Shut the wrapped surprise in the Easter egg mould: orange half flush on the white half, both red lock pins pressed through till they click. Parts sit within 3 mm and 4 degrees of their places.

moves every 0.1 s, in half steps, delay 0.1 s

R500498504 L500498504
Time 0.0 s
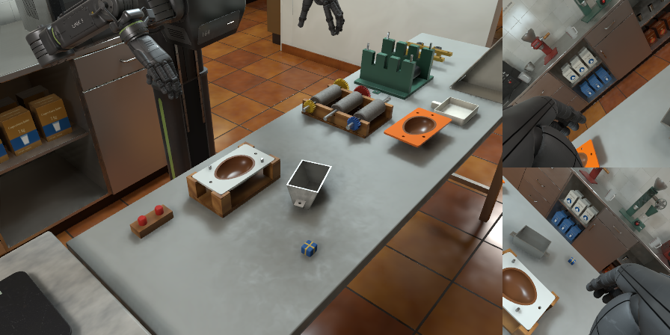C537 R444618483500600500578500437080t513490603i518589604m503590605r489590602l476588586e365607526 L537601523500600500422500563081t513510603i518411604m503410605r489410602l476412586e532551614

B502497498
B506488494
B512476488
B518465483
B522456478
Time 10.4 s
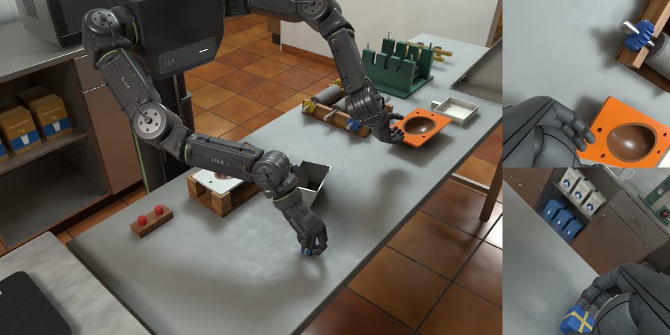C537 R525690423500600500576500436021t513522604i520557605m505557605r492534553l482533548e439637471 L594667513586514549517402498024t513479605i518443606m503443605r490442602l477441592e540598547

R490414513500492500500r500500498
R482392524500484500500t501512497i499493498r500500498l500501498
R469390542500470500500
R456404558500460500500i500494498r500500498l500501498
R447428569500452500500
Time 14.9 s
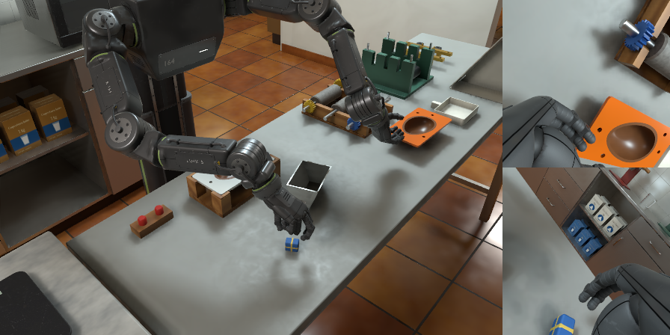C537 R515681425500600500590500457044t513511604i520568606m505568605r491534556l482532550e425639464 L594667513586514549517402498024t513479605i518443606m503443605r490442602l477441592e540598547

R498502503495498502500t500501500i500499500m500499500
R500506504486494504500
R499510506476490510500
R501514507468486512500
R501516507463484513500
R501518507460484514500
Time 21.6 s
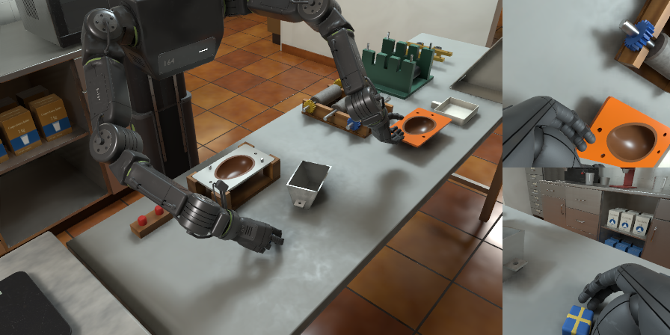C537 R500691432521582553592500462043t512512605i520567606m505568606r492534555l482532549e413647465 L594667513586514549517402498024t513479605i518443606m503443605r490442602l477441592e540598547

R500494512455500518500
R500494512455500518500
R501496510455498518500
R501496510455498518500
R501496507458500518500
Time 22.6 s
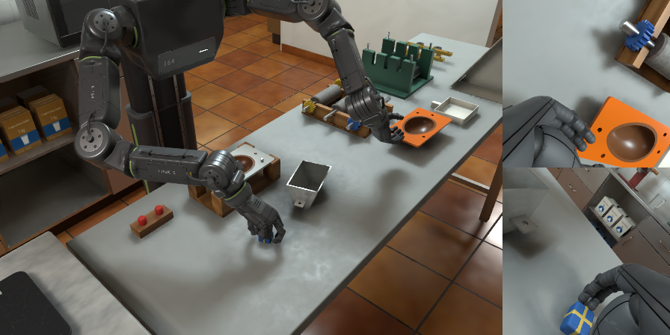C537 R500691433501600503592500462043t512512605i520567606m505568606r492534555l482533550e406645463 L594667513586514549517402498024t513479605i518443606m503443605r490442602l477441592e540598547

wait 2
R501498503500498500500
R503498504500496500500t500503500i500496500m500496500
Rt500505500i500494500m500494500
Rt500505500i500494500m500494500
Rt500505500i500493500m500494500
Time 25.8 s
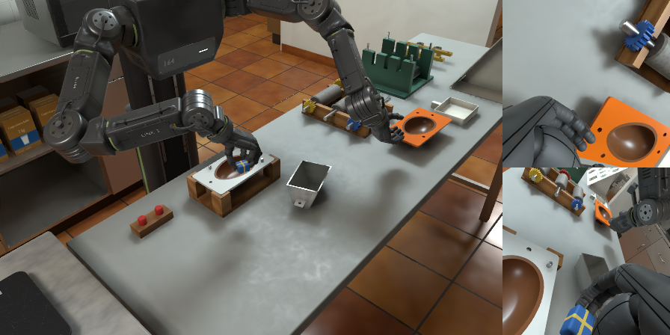C537 R487663467500600499591500541025t513519604i520556605m506557605r491535547l482535543e395633456 L594667513586514549517402498024t513479605i518443606m503443605r490442602l477441592e540598547

R472518574502450501500e500492496
R475518569502456501500e502494497
R479518557502464501500
R483514543501472498500
R489510528
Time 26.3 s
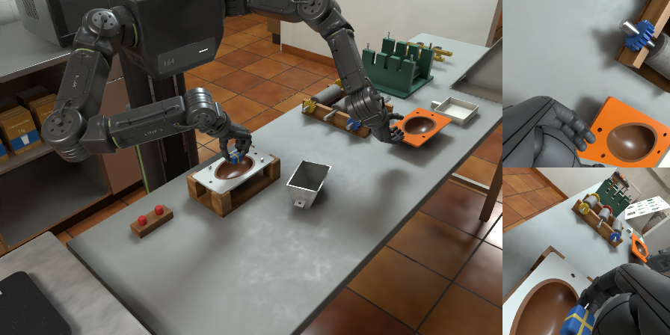C537 R482667480500600500574501567025t513519604i520556605m506557605r491535547l482535543e394632456 L594667513586514549517402498024t513479605i518443605m503443605r490442602l477441592e540598547

hold
hold
hold
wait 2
Rt500513498r500501499
hold
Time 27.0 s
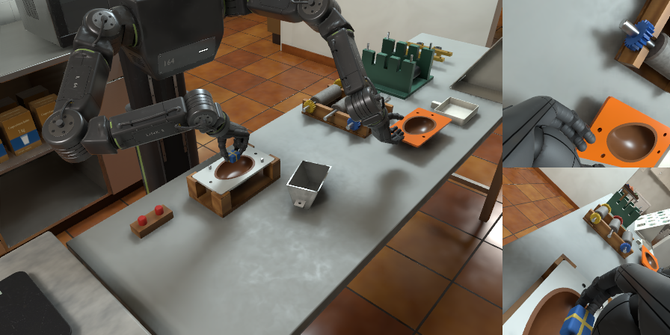C537 R481668484501600500569500573025t513519604i520556605m506557605r491535547l482535543e394633456 L594667513586514549517402498024t513479605i518443606m503443605r490442602l477441592e540598547

R502500501
hold
hold
hold
hold
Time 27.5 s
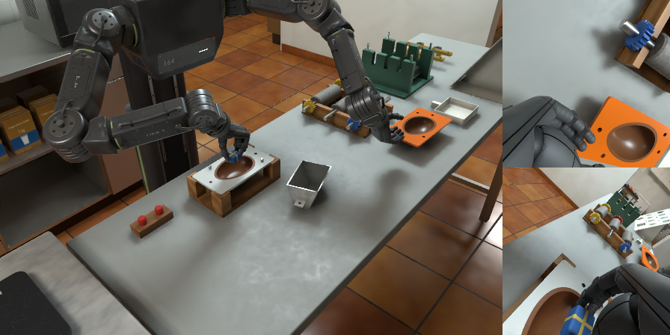C537 R481668483500600500569500572025t512519605i520556605m506557605r492536547l482535542e394633456 L594667513586514549517402498024t513479605i518443606m503443605r490442602l477441592e540598547

R498510503499502502500 L496492507500508500500
R498520503499504502500 L493494512500514500500
R497532505500506500500t502513497 L495526513500516500500
R497538505500506500500e494512506 L496566511500512500500e506546506
R498538503500506500500e496514507 L502590508e500578500
R499536502 L508590509500504500500e499590502
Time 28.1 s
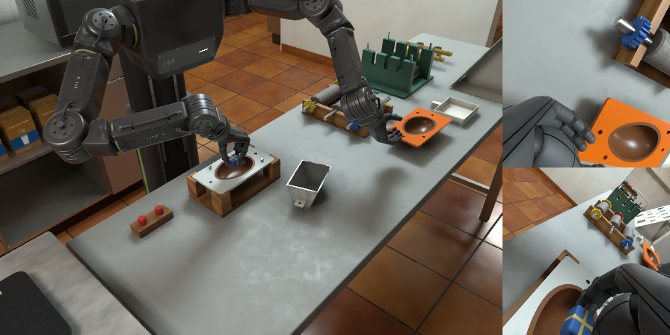C537 R481672484500600500571500571025t512519605i520556605m506557605r492536547l482535542e393635457 L593670514589514543517402497024t513479605i518443606m503443605r490442602l477441592e541597548

R501530503 L523566513
R500526504500502500500 L532540520
R500522504 L540518523
R498522503 L544506525e508530518
R499520502 L545500523
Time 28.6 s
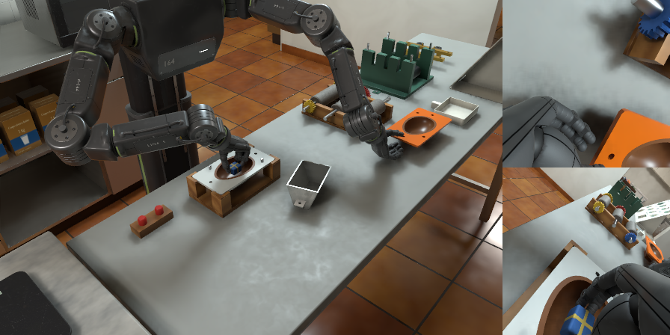C537 R481678484500600500572500569025t512519605i520556605m506557605r492536547l482535542e393637458 L597683516590514542517402496024t513479605i518443606m503443605r490442602l477441592e542610550

R499518502t501510498i500495499m499496499 L540500523
R499512502t500503500i500498500m500499500 L528498516
Rt500499500i500501500m500501500 L515498511
Rt500499500m500501500
Rt500499500i500502500m500502500
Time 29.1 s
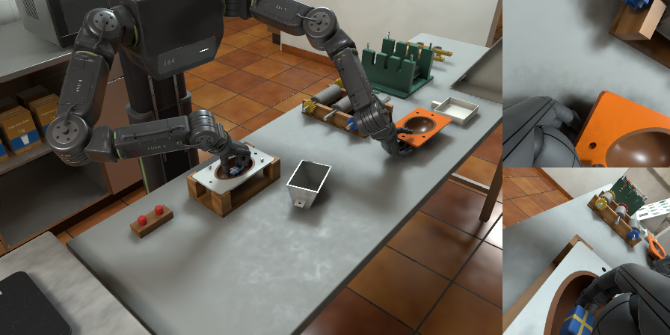C537 R481682484500600500572500569027t512518605i520557606m505558605r492536547l482535542e393638459 L605683519590514542517402496024t513479605i518443606m503443605r490442602l477441592e543613553

Rt500498500i500503500m500502500
Rt500495500i500506500m500506500r500499501l500500501
Rt501496500i500506500l501498502
Rr500500504l500499503
Rt501500500r500499503l501498503
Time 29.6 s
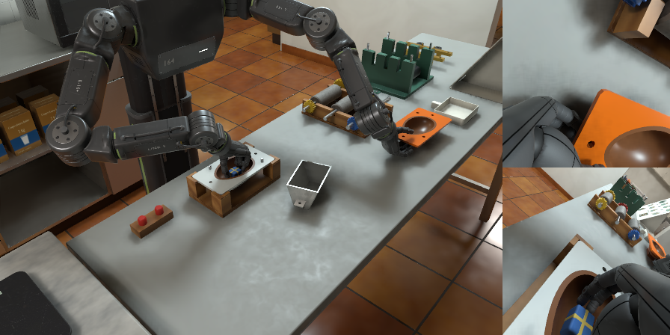C537 R481682484500600500572500569038t512513605i520563606m505564606r492535547l482534543e393638459 L605683520590514542517402496024t513479605i518443606m503443605r490442602l477441592e543613553

Rr500499505l500499504
Rr500499504
R499496502r500500503l500500503
R499480502r500500502
R499460502
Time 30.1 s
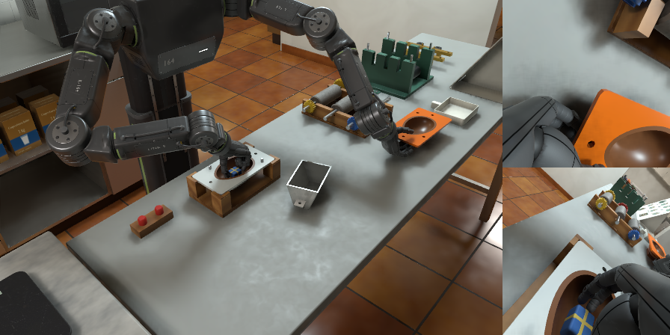C537 R481682484500600500572500569039t513513605i520565606m505565606r492534554l482533548e393638459 L605683519590514542517402496024t513479605i518443606m503443605r490442602l477441592e543613553

R499440502
R499430502r500500501l500500501
R499432502
R499442502
R499462502
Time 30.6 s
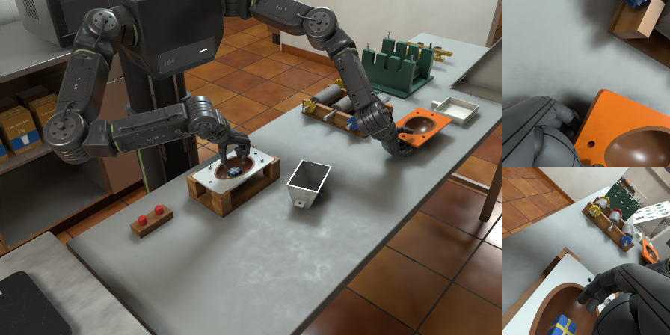C537 R481672484500600500572500569039t513513605i520565606m505565606r492534555l482533550e393635457 L605683519590514542517402496024t513479605i518443606m503443605r490442602l477441592e543613553

hold
hold
hold
hold
Lt500496500i500503500m500503500r500503500l500503500
Lt500494500i500506500m500505500r500505500l500505500
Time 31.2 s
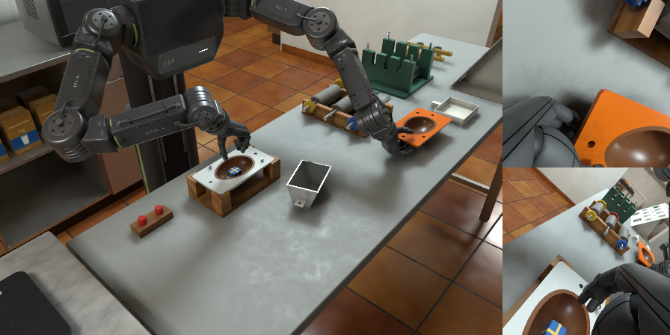C537 R481667484500600500572500569039t513513605i520565606m505565606r492534555l482533550e394633456 L605683519590514542517402496024t513479605i518443606m503443605r490442602l477441592e543613553

Lt500494500i500506500m500505500r500505500l500505500
Lt500494500i500506500m500505500r500505500l500505500
Lt500495500i500506500m500505500r500505500l500505500
Lt500495500i500506500m500505500r500505500l500505500
Lt500494500i500502500m500505500r500506500l500506500
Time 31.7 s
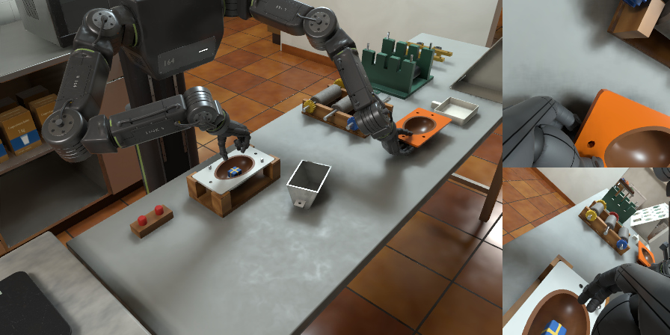C537 R481667484500600500572500569039t513513605i520565606m505565606r492534555l482533550e394633456 L605683519590514542517402496008t513470605i518451606m503450605r490450602l476448592e543613553

Lt500497500i500500499m500505500r500506500l500506500
Lt500499499
Lt502478491i499514495m500505497r500503499l501505500
Lt505461476i498523490m501509494r501506497
Lt508453462i498529484m501513491r501508496
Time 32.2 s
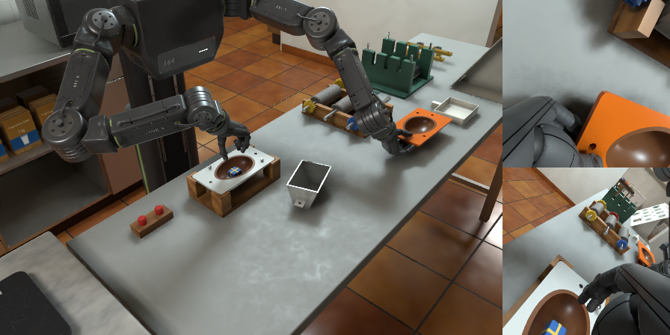C537 R481667484500600500572500569039t513513605i520565606m505565606r492534555l482533550e394633456 L605683519590514542517402496002t513468605i518453605m503455606r489456603l476456592e543613553

R499498502t500498500i499502500m500502500 L498494503t508454463i497529483l501504498
R506492497503506502500t500493500i499508500m500508500 L498476503
R516484493508514507500t500487500i500513500m500513500 L499450502i498529482l501503499
R528474486513526510500t500484500i500516500m500516500e528486491 L499422502t506456464i497531481
R537466479518534513500t500485499i500512500m500514500e534472485 L497402501497500501500
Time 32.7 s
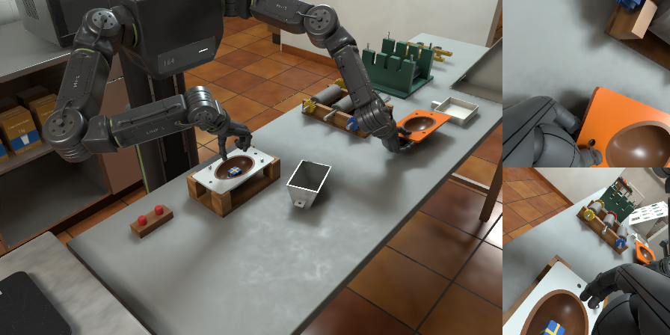C537 R482666484499600502574500567054t513506605i520573606m505573606r492534555l482533550e395633456 L605680520590514542517402496000t516465604i518452606m504455604r489459601l477460591e544611554

R543460476521542516500i500508499e538468485 L488388498490500501500t504457465i498533479m500512493r501502500l500499500
R544456474522544517500 L477382492481502505500m500510495r500499501
R546456475522544517500 L462388486472506509500
R547458474523544515500 L452400480463508513500t501457465i498532480r501503499l500501500
R547458474522544515500e540468490 L445418476457508515500e516434564
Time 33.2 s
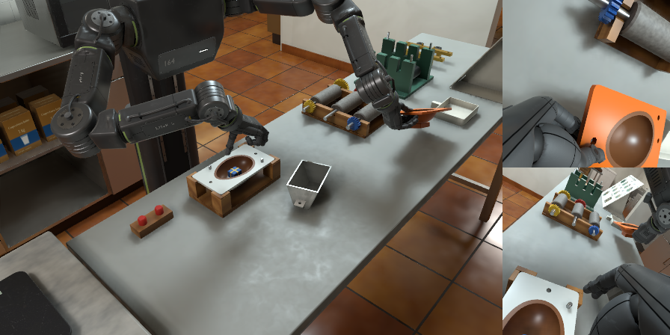C537 R490659479490598517589501546080t513492604i520584606m505587606r492534555l482533550e402628454 L603661518590520539520402504000t519465604i517453606m507457604r490462601l477459591e549594562

R545460473521544516500e538462489 L441432474454508516500e513446562
R545460473521544516500e539464492 L440442473452508516500
R544462472522546517500e537472496 L440446473452508516500
R545462473523546515500 L440448473452510516500
R545462473523544515500 L441450474452510516500t499457466i497532480r500501499l500499500
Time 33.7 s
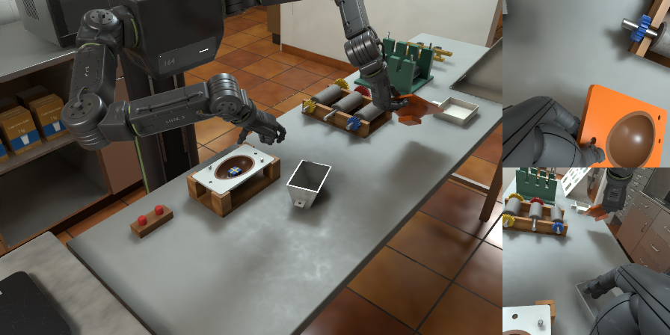C537 R500651475487593535598507518080t513491604i520583606m505587606r492534555l482533550e409622452 L592648512589539524531410532000t519465604i517452606m507457604r491464600l478461591e552583575

R544462474523544515500 L441450474452510516500
R544462474522544517500e538460498 L441452474452510516500
R544462474521544516500e535458499 L439454475452510516500
R543464473521544516500 L439454475451510518500
R543466473521544516500 L440456473451510518500
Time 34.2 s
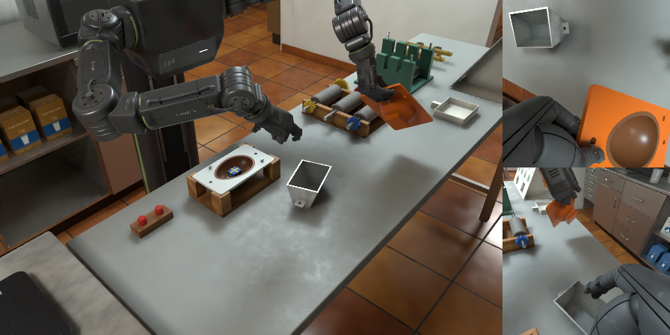C537 R509644470489584553598518490080t513491604i520583606m505587606r492534555l482533550e417616452 L581639506585553503543429556000t518465604i518452606m507457604r491464600l478460591e554581588

R543466473522546517500 L441458474451510518500t498457466r500503498l500501500
R543466473522546517500 L441462474452510516500
R543468473523546515500 L441462474452510516500
R542468475522544515500 L441464474452510516500t498457466r501505498
R542470475522544515500e540468511 L441466474452510516500
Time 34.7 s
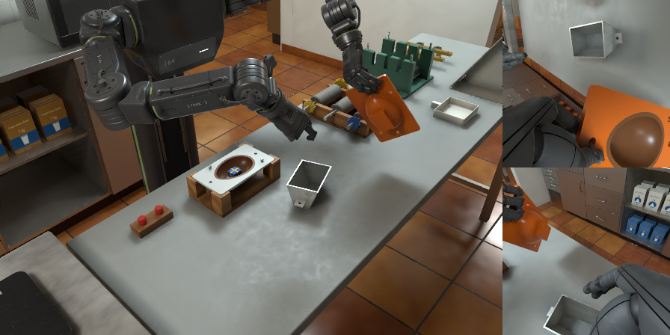C537 R517638465497575566589531468080t513491604i520583606m505587606r492534555l482533550e424611454 L570632500578559482552452571000t518465604i518452606m507456604r490463600l478460591e555583597

R542470475521544516500e541456512 L441468474451510518500
R542470475522544517500e544458516 L440472476451510518500r502503498l500499500e502526524
R540470474522544517500e546464519 L440474476450510515500e501520514
R542472475522544517500 L440476476450510515500r502505497e504538514
R541476477522546517500 L439478475452510516500t498457467r501508495l500501500
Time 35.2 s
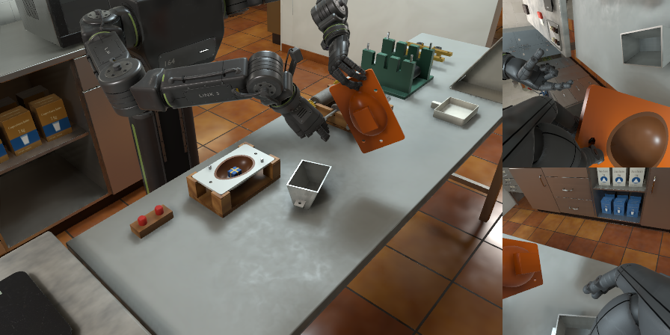C537 R527631460511564576570549448080t513491604i520583606m505587606r492534555l482533550e432604456 L558626494569557455561487578000t517465604i518452606m507456605r490462601l478460591e555588603

R541478477521546516500 L440482476452512516500
R538480478522544515500 L443484475454510516500r500504497
R534482480520540514500 L447488477455510514500t497457466r498501498l500499500
R528486483516532512500e542474531 L455490482464508512500
R520490488511526509500e537476523 L467492486470506508500r499504497
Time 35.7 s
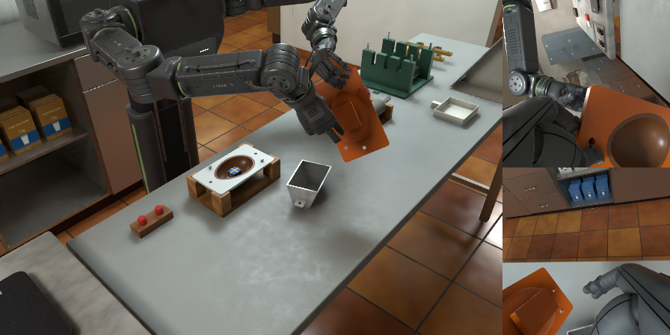C537 R536627455528554579547564440080t513491604i520583606m505587606r492534555l482533550e442600461 L547622488560546435566518573000t517465604i518453606m507456605r492462600l478461591e556599604

R511494492506516506500e529482518 L477494492481504505500r501508495l500501500
Lt499457467i496531481m497512493r502510494l500501500
hold
L496496500
Li496532480m500508495r504513492l499499500
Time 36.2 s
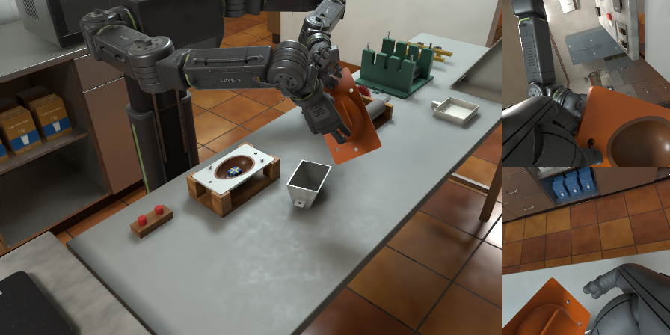C537 R540626454534551579537569438080t513491604i520583606m505587606r492534555l482533550e446596464 L543622485556540428567530568000t516465604i518452606m504456605r488461600l478461591e556607604

R496498503
Rt500503500i500501499m500498499 Lm501507497
R499506513503500499500t500506502i500502500m500499500 L497498501498500499500m501506497r502510494
R502514524504500500500t500514502i500498500m500495500r500500498l501500498
R506522533506500501500t500499500i500503499m500499500r500499500l501500500
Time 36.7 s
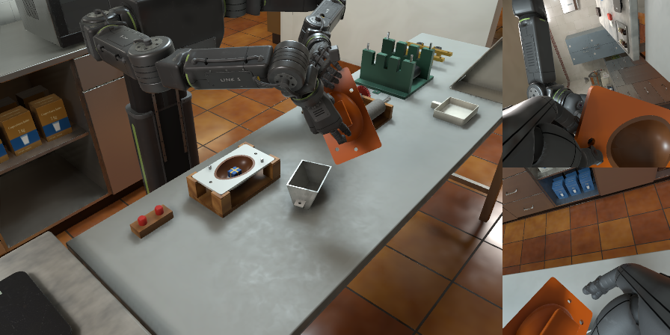C537 R540626454535551579537569438077t513494604i520583606m505585605r492534555l482533550e446597464 L543621485556540427567530568000t516465604i518452606m503456605r490461600l477460591e556607604

R509526537508500502500t500496499i500502499 Lr501508495l501501500
R510526540r500500501l500500501
R511522538504500500500m500501500
R508520534 Lr499505496
R507516532
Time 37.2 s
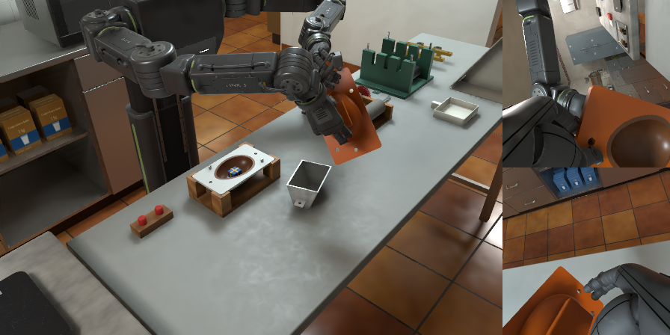C537 R543630461534548581536572441077t513495604i520585605m505584605r492534556l482533550e446600464 L543622485556539427567530568000t516465604i518452606m502456605r492461601l478460591e556607604

R503510523 Lr500507495l499499500
Lr501510494
Lr500508495
Rt500503500i500497500m500497500
Rt500505500i500495500m500495500 Lr501510494l500501500
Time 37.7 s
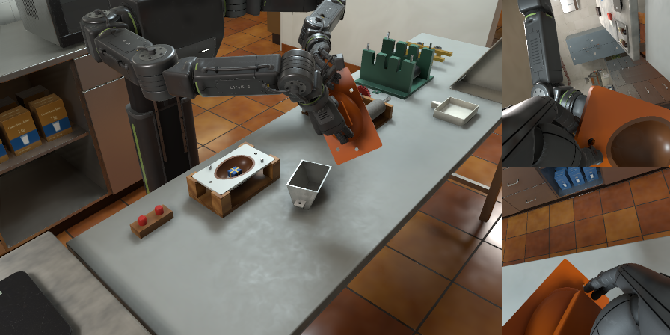C537 R544633464534548581536573442077t513494604i520585605m505584605r492534556l482533550e447601464 L543622485556539427567530568000t516465604i518452606m502456605r491460600l477460591e556607604

Rt500505500i500495500m500495500 Lr503513492
Rt500505500i500495500m500495500 Lr502511493
Rt500505500i500495500m500495500 Li496532479r500506496l500499500
Rt500505500i500495500m500495500 Lr500507495
Rt500499500i500495500m500495500
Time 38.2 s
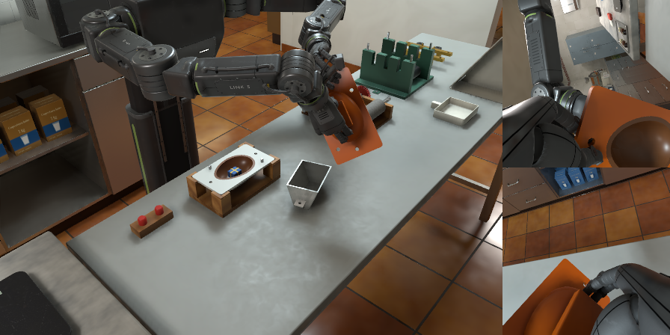C537 R544633465534548581536573442062t513501605i520577605m505577605r492534556l482533550e447601464 L543622485556539427567530568000t516465604i518452606m502456605r491460600l477460591e556607604

Ri500495500m500495500 Lr501509495l500501500
Rt500499500i500495500m500495500 Lr503512493
Ri501500500m500499500
Rt500510500i500496500m500496499r500500499l500500499 Lr502509494l500499500
Rt501520500i499492500m500492499r500500497l500500498
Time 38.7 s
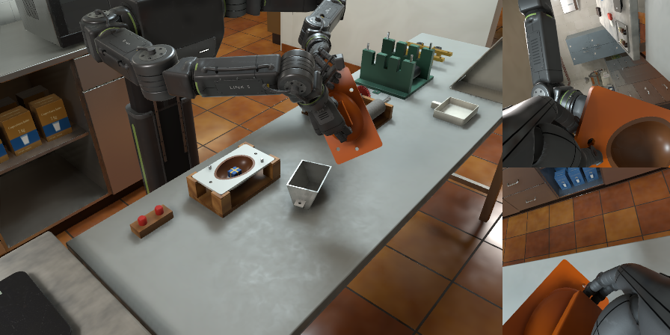C537 R544633464534548581536573442058t513500604i520571605m505571605r492534556l482533550e447601464 L543621485556539427567530568000t516465604i518453606m502456605r490460600l477461591e556607604

Rt501526498i499488499m500488498l501500498 Li496533479m502506497r503512493
Ri499488499r500500498l501500498 Lr505514492l500501500
Rt501525497i499486498m500487497r500500498l501500498
Rr500500498 Lr502511493
Rr500500498l500500498
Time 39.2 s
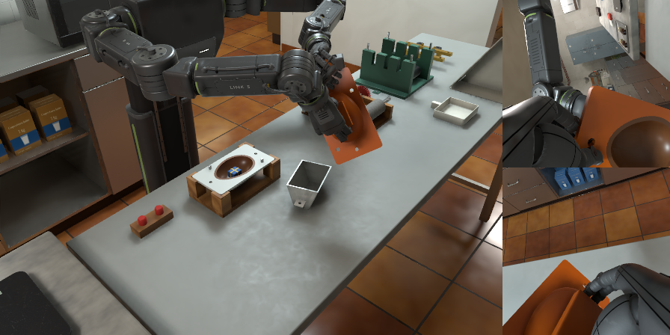C537 R544633464534548581536573442054t513504605i520571605m506571605r492534552l483533547e447601464 L543622485556539427567530568000t516465604i518453606m504456605r490461600l477460591e556607604

Lr501509494l500499500
Ri499487499m499488498r500500498l500500498 Lr500508495
Lr499506496
Lr501509494
R495498502r500501498l500501499 Lr504514491l500501500
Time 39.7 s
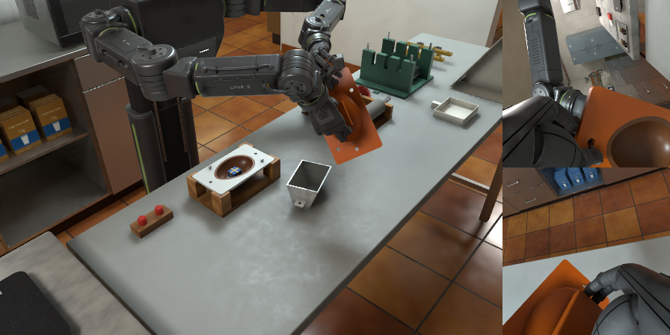C537 R544633465534548581536573442054t513503604i520570605m505571605r492534549l482533545e447601464 L543622485556539427567530568000t516465604i518453606m504456605r488460600l477460591e556607604

hold
R493498501 Lr503512493
Lr502510494l500499500
Rr499501499l500501499
hold
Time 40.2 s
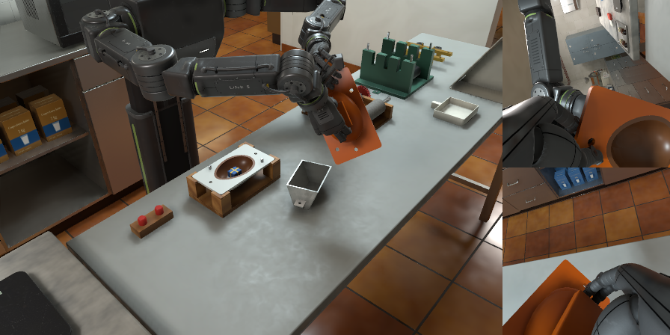C537 R544633464534548581536573441054t513504604i519571605m505571605r492534548l482534544e446601464 L543622485556539427567530568000t516465604i518453606m504456605r490461600l477460591e556607604

Lr503512493l500501500
hold
L497498501500500500500t497474487i498518492m500503499r502506496
Lt499500500i500501500m500501500r499500500l500499500
Lt500501500i499499500m500499500r499499500l500498500
Li499499500m500498500r499498500l500497500
Lt499501499i500498499m500497499r500498500l500497500
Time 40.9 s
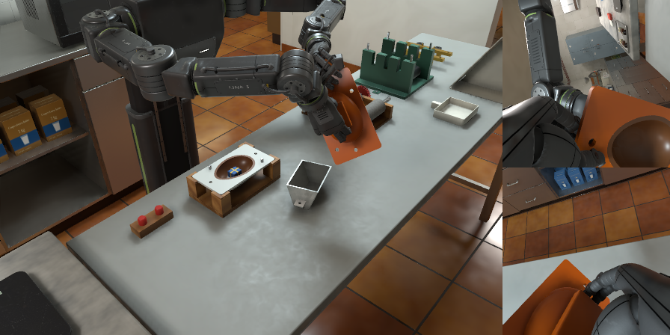C537 R544633464534548581536572441054t513504604i519571605m505571605r491535547l482535543e446601464 L543621485556540427567530568002t517468605i519451607m504455605r489460601l477460591e556607604

Lt499502499i500498499m500497499r500497500l500496500
Lt498509500i500493499m500492500r500492500l499487500
Lt497513500i499490499m500489501r500488500l499485501
Lt497509501i499493500r500490501l499489501
Lt498504500i500497500r501490501l500493500
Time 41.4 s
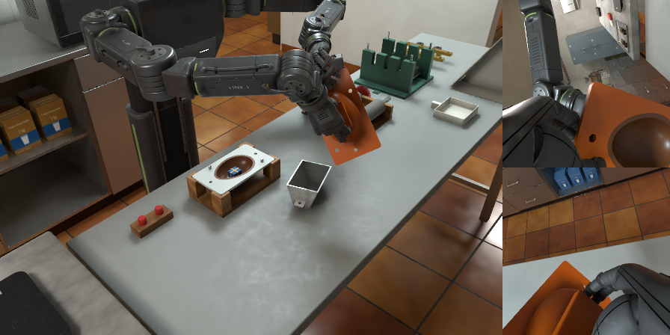C537 R544633464534548581536573441054t512504604i519571605m505571605r491535547l482535543e446601464 L543621485556539427567530568018t515476604i518444605m504446605r489451601l477447592e556607604

hold
Li500501500
L490494506
L480486516
L467478530
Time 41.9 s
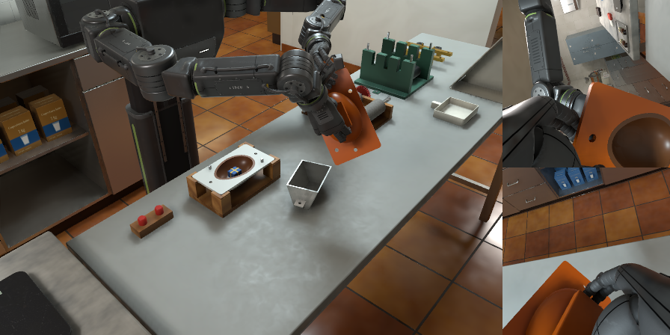C537 R544633464534548581536573441054t512504604i519571605m505571605r491535547l482535543e446601464 L543621485556539427567530568026t513480604i518441605m504442606r490441602l477440592e556607604

L459472541
R492500491497500496500 L459468541
R486504472492498491500 L463470532
R476510445482494483500 L475476520
R467516424474488476500 L483486509499500502500
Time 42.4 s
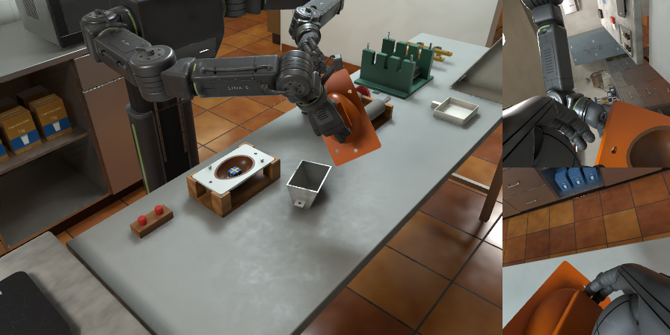C537 R543633463534549580538571441054t512504604i519571605m505571605r491535547l482535543e445602464 L536617492556539427567530568026t513480604i518441605m504442606r490441602l477440592e555605608

R459520417470482472500 L491492504
R454520423467478470500e452524471
R451518436467474470500e447520472
R451518449467470472500e451520477
R451516461468466475500e457524483
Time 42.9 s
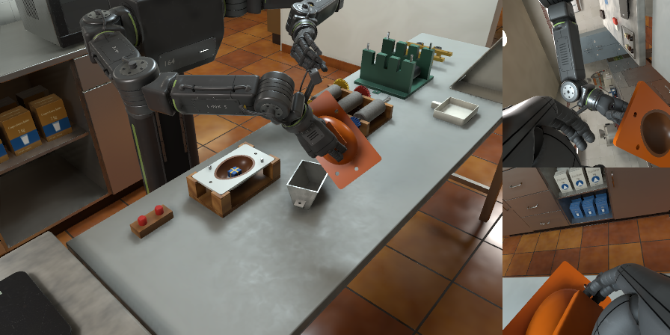C537 R537637448535557574556551434054t512504604i519571605m505571605r491535547l482535543e436606458 L535615493556540427567531568026t513480604i518441605m504442606r490441602l477440592e555604609

R451516472467464477500
R453514482469462478500
R451514493471462479500
R453512501471460482500
R451514509470458483500
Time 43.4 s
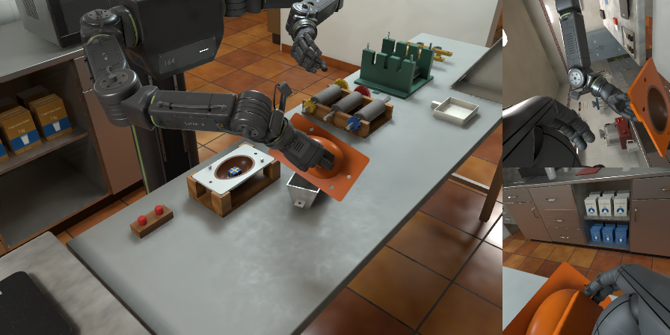C537 R528641442528568568577526442054t512504604i519571605m505571605r491535547l482535543e427610454 L535615493556540427567531568026t513480604i518441605m504442606r490441602l477440592e555604609

R453510515472458484500
R453512522472456484500
R455508527473456487500
R455510532473456487500
R455508534474456490500
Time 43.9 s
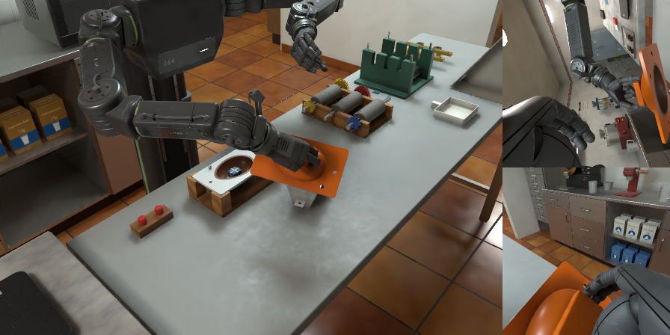C537 R518644445517578560593508464054t512504604i519571605m505571605r491535547l482535543e419615452 L535615493556540427567531568026t513480604i518441605m504442606r490441602l477440592e555604609

R453510538474454490500
R454508541474454490500e472506496
R455508543474454490500e472504496
R456508546474454492500e474500497
R455508548474454492500
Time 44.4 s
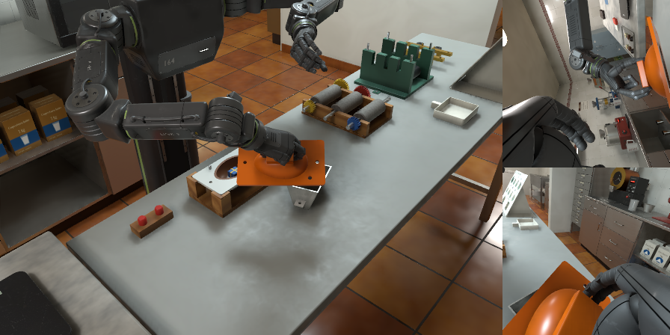C537 R510647451507587548600496493054t512504604i519570605m505571605r491535547l482535543e412617451 L535615493556540427567531568026t513480604i518441605m504442606r490441602l477440592e555604609

R455508548474454492500
R455508551474454492500
R454508550474454492500
R454508550474454492500
R455508548473454491500
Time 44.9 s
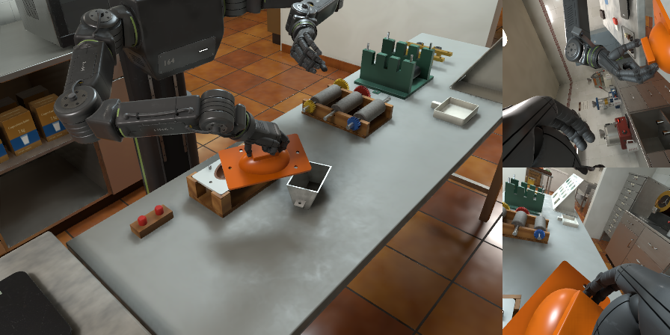C537 R501649460499594533597492525054t512504604i519570605m505571605r491535547l482535543e407617451 L535615493556540427567531568026t513480604i518441605m504442606r490441602l477440592e555604609

R455508548473454491500
R455508548473454491500
R454510550474454492500
R455518548474456492500e482498499
R456528546476458493500e479500500
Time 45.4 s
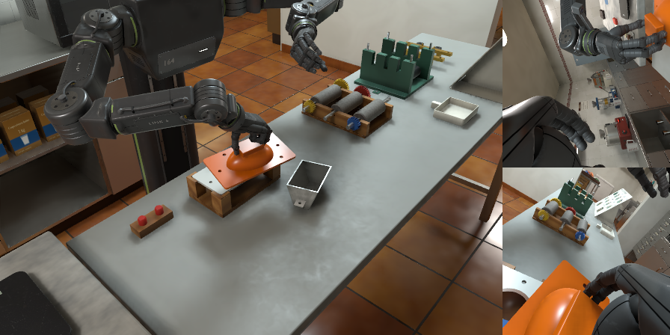C537 R492651468498599514584494555054t512504604i519570605m505571605r491535547l482535543e401618451 L535615493556540427567531568026t513480604i518441605m504442606r490441602l477440592e555604609

R462538538480464495500
R472544530486474497500
R483540518492484498500
R491526508
R495512504
